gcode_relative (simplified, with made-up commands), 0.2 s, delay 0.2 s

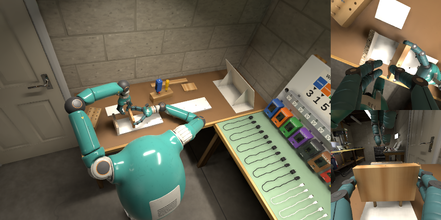R 422 -94 105, 11 99 -7, 99 -11 1, 125, tips 0 -70 146, 12 72 146, -12 72 146. L 428 -43 189, 0 0 -100, 22 -98 0, 14, tips 0 16 145, 12 -15 147, -12 -15 147. Base. Camera -363 252 1234, 50 -40 -77, -50 -85 12

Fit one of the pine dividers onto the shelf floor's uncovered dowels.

T1 G91 G1 X-0.1 Y0.0 Z-3.4 A0.0 B0.0 C0.0 S110.2
T2 G91 G1 X-1.3 Y-8.0 Z-12.1 A0.0 B0.0 C0.0 S13.8
